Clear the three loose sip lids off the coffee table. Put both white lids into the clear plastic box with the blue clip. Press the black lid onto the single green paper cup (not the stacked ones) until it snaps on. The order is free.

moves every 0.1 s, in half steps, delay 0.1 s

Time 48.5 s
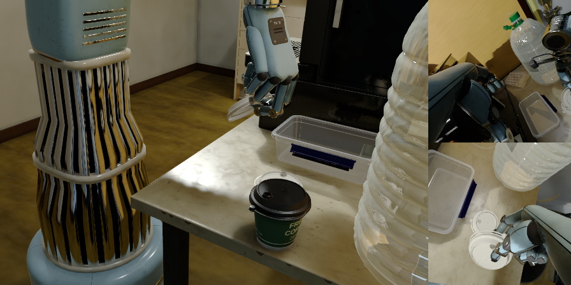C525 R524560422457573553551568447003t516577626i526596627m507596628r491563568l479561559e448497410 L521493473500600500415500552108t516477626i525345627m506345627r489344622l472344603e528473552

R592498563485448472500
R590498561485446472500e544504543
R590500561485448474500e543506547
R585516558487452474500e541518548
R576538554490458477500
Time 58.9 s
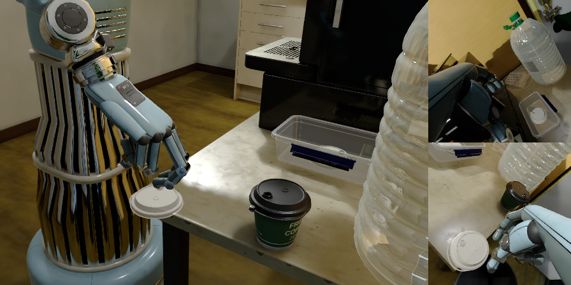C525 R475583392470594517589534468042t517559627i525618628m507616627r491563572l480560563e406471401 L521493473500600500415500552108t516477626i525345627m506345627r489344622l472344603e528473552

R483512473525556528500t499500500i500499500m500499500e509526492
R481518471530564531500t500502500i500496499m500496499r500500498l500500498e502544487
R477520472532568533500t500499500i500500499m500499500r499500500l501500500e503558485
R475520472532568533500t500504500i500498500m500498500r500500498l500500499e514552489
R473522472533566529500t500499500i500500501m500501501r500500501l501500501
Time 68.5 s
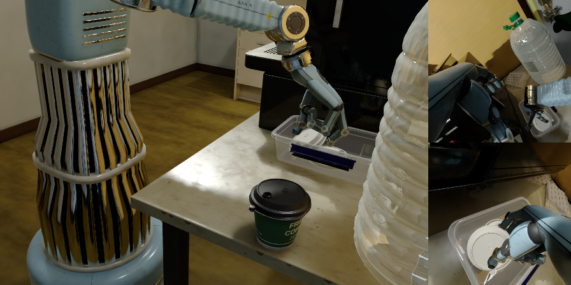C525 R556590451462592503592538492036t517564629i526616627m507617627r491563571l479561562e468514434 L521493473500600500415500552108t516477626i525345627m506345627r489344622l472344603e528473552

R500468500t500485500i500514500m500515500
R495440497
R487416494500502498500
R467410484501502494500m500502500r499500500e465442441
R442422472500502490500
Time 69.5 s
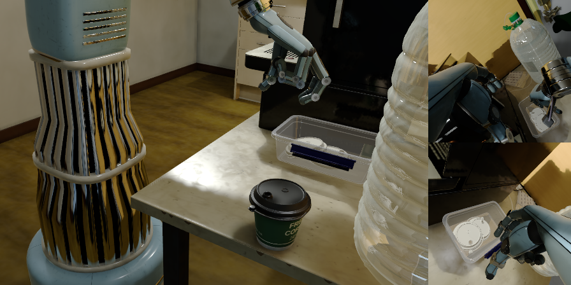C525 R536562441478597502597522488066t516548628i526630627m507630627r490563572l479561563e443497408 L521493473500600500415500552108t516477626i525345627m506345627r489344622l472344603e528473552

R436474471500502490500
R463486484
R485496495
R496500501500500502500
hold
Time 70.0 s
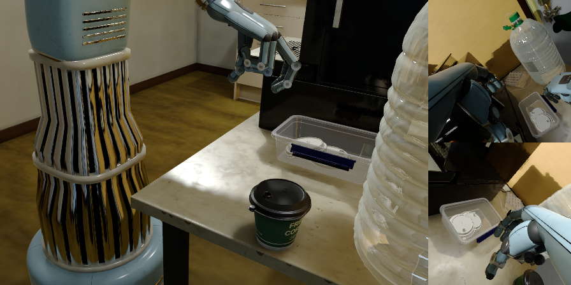C525 R522556435486599502598514486066t516548628i526630627m507630627r490563572l479561563e426494400 L521493473500600500415500552108t516477626i525345627m506345627r489344622l472344603e528473552

hold
R500500500
hold
hold
hold
hold
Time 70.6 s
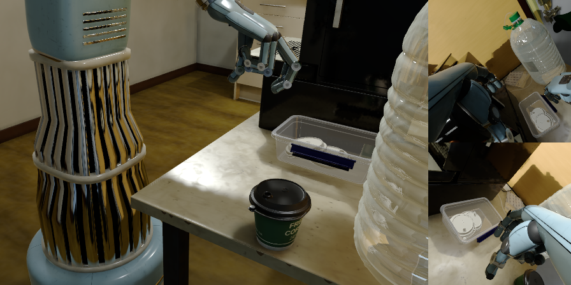C525 R522556435486599502598514486066t516548628i526630627m507630627r490563572l479561563e427494400 L521493473500600500415500552108t516477626i525345627m506345627r489344622l472344603e528473552

hold
hold
hold
hold
hold
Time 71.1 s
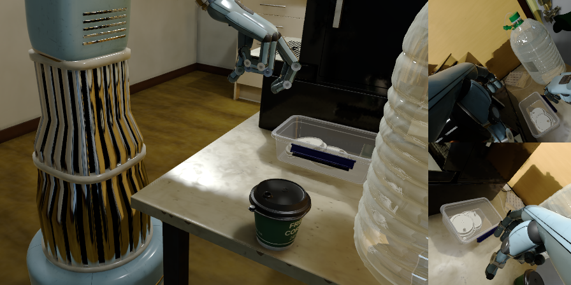C525 R522556435486599502598514486066t516548628i526630627m507630627r490563572l479561563e427494400 L521493473500600500415500552108t516477626i525345627m506345627r489344622l472344603e528473552

done
